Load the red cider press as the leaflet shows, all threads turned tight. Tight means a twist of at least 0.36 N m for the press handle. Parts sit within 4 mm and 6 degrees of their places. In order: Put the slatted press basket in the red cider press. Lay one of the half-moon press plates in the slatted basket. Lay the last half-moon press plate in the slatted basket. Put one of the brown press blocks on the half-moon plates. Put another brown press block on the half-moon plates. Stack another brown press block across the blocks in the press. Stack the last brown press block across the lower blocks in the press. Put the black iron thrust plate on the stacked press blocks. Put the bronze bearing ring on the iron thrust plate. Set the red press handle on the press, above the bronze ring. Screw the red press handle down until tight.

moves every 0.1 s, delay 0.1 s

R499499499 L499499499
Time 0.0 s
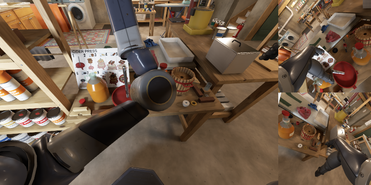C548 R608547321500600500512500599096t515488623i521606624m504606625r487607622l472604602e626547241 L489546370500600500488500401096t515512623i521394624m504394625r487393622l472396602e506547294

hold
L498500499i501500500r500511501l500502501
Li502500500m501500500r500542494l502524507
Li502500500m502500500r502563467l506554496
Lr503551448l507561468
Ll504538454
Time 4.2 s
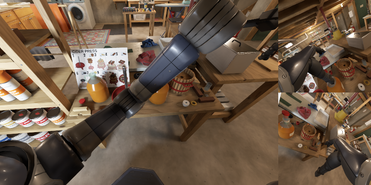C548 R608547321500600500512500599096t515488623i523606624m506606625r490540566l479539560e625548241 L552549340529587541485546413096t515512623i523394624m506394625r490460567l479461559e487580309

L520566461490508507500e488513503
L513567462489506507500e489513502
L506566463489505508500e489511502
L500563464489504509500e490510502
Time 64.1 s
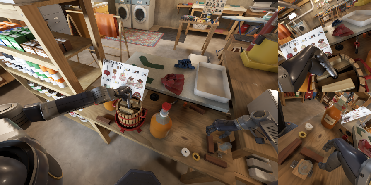C548 R615664311495599488406500535048t515515624i524578625m506579625r490540566l478539560e619594242 L483632358530595509471518406012t515464623i524439624m505436625r490457556l478459551e390580292

hold
L499503498499500501500
L499499499500501500500
L500499499500504500500
L501499499500507501500
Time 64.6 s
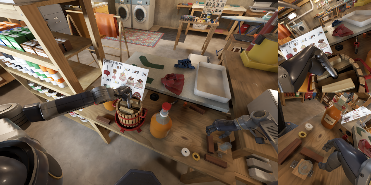C548 R615664310495599488406500535048t515515624i524578625m506579625r490540566l478539560e619594242 L483632357531595508470518406012t515464623i523439624m505436625r490457556l478459551e389578291

L502499499500510501500
L503499499500511500500
L501500500
L500500500500502500500e502492504
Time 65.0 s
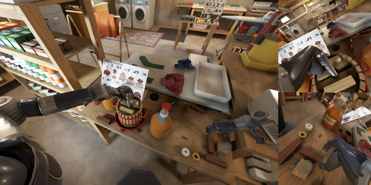C548 R615664310495599488406500535048t515515624i524578625m506579625r490540566l478539560e619594242 L484632357531595504458518411012t516464623i523439625m505436625r490457556l478459551e389572294

Le502496503
hold
L499500498
L498501497502501498500
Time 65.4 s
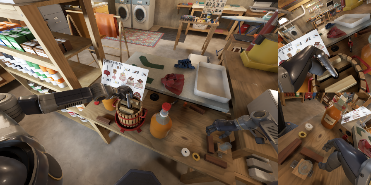C548 R615664310495599488406500535048t515515624i524578625m506579625r490540566l478539560e619594242 L484632358531595504457518412012t516464623i523439625m505436625r490457556l478459551e390570294

L496503497504502495500
L495503496505502493500t500475490
L495503496505502493500
L496503497504502494500
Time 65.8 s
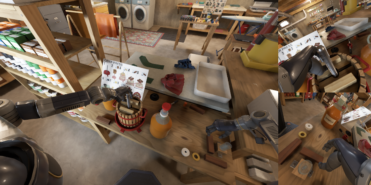C548 R615664310495599488406500535048t515515624i524578625m506579625r490540566l478539560e619594242 L483633357538592508456525414012t516465623i523439625m505437625r490457556l478459551e387574290

L497503498503502495500
L498502498
L499501499
L500500499500500500500
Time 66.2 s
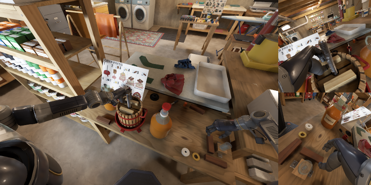C548 R615664310495599488406500535048t515515624i524578625m506579625r490540566l478539560e619594242 L482634356545589511457532416012t516465624i523439625m505437625r490457556l478459551e385575287

hold
hold
L500500499t499487495i500505498m500510495
L501499500t500501500i500501500m500501500
L501497500t500502500i500498500m500499500
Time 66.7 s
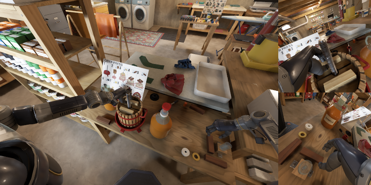C548 R615664310495599488406500535048t515515624i524578625m506579625r490540566l478539560e619594242 L482634356545589510457532416012t516465624i523439625m505436625r490457556l478459551e385576287

L500494500t500501500i500499500
L499489499t500501499i500497500m500498499
L499485499t500502500i500496500m500497500
L498480500t500507500i500495500m500496500r500500503l501502502
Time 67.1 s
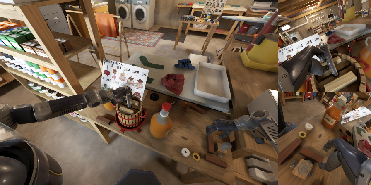C548 R615664310495599488406500535048t515515624i524578625m506579625r490540566l478539560e619594242 L482631357545589511456532416017t516467623i523437624m505434625r490457556l478459551e385572287

L498477500t500507501i500496501m501497500r500502506l500502505
L499485500i500497501r500501504
L499495499r500502505
Lr500502504l500499503
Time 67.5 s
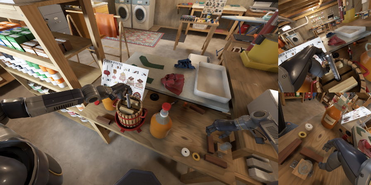C548 R615664310495599488406500535048t515515624i524578625m506579625r490540566l478539560e619594242 L482624357544589511456532416027t516474624i523432625m506431625r490458561l478461555e384566288

hold
R499501499t500503500i500497500m500497500 Lt500501500r500500502l500500503
R499508499t501506500i500498500 Lr500500502
R500516498t500502500i500498500 Ll501500501
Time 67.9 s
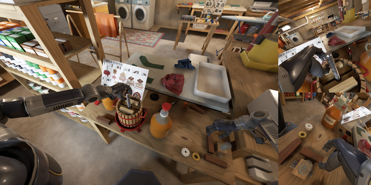C548 R615665310495599488406500535046t515516624i524577625m506577625r490540566l478539560e618595242 L482624357545589511457532416029t515475624i523432625m506431625r490460565l478460558e384566288

R500520498501499499500t500507499i500497500m500497499l501501499 Ll501500501
R500520499t500501500m500498500l501500500
R500518500t500503500i500498500m500498500
R500514500t500498500i500501500m500501500
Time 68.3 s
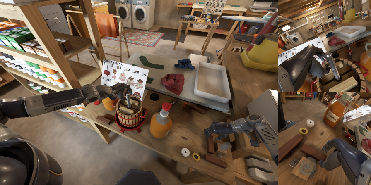C548 R615673310496599489406500534038t515521624i523574625m506574625r490540566l479539559e616599245 L482624357545589511457532416029t515475624i523432625m506431625r490460566l479460559e384566288

R499507499t500499500i501500500m500500501
Ri501500500m500500501
Ri500499500m500499500
Rt500503500i499496500m500495499
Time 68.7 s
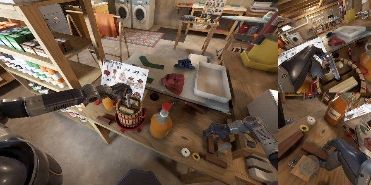C548 R615676310496599489406500534039t515520624i524574625m506574626r490540566l479539560e615599245 L482624357545589511457532416029t515475624i523432625m506431625r490460566l479460560e384566288

R500500499t500511500i499488500m500488499
Rt501506500i500497500m500496499
Rt500500501i500498500m500498500
Rt501508498i500496499m500496499l500500499
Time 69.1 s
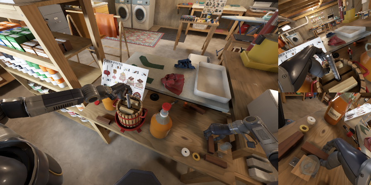C548 R616676310496599489406500534028t515525624i524568626m506568625r490540566l479539560e615600245 L482624357545589511457532416029t515475624i523432625m506431625r490460566l479460560e384566288

Rt501519494i499489497m500490496r500500497l500500498
Rt503530489i498484495m499485494l501500497
Rr500500497
Rt503529489i498484495m499485494r500500497l501501497
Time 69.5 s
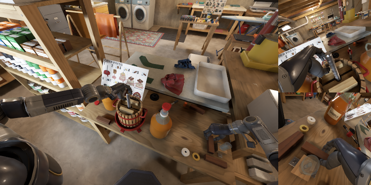C548 R616677310496599489406500534025t515527624i524567625m506566625r490540564l479539558e615600245 L482624357545589511457532416029t515475624i523432625m506431625r490460566l479460560e384566288

Rr500500497
R499500499r500500497l500500498
Rr500501497l500500498
hold
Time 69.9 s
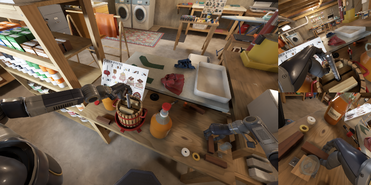C548 R615677310496599489406500534024t515527624i524567625m506566625r490540560l479539554e615600245 L482624357545589511457532416029t515475624i523432625m506431625r490460566l479460560e384566288

hold
Rr500501498l500501498
Le500510498
Le499523493
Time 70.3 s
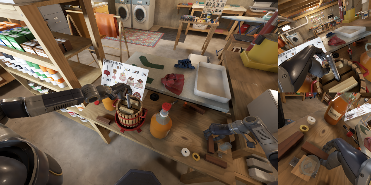C548 R615677310496599489406500534024t515527624i524567625m506566625r490541557l478540552e615600245 L482624357545589510457532416029t515475624i523432625m506431625r490460566l479460560e384567287

Rr500501499l500501499 Le500530491
Le502531491
Le504534490
Rr499501499l500501500 L500499500e506535489
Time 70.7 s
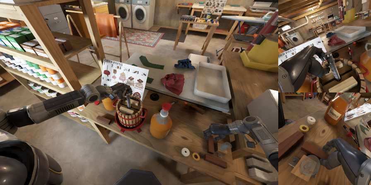C548 R615677310496599489406500534024t515527624i524566625m506566625r490542556l478541551e615600245 L482624357545589511457532416029t515475624i523432625m506431625r490460566l479460560e384577284

R500498500 Le508534490
R499488500e504493498 L497490501e505517495
R498473500e508488493 L495479504e499496503
R492464509500501500500e508487498 L493466507e496480509
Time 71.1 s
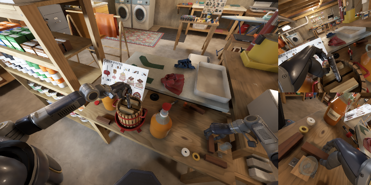C548 R615671310496599489406500534024t515527624i524566625m506566625r490543556l478542551e617597243 L481620358545589511457532416029t515475624i523432625m506431625r490460566l479460560e386588280

R482462520e506488507 L491456510e495474511
R473463531e504488518 L490452512e496472510
R468465537e501487526 L490454511e498474510
R466465540500501500500e499487530 L492464508e499480507
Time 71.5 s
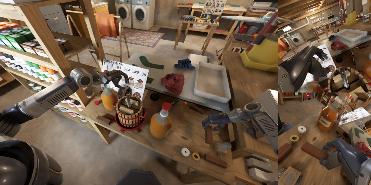C548 R607657321496599489406500534024t515527624i524566625m506566625r490543556l478542551e619593247 L477602363544589511457532416029t515475624i523432625m506431625r490460566l479460560e385580284

R466465540e497486533 L495475505
R466466539500501501500e495484535 L497486502
R466466539
R466466539501501500500 L499499499
